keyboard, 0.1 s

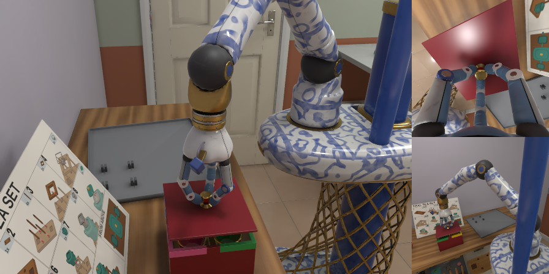R 2 434 599, -2 100 -3, -74 0 67, 17, tips 0 -16 146, 16 8 146, -13 8 145. Base. Camera 584, 0 46 89, 100 0 0

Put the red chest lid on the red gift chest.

> a1 f2 s1 k1 x15
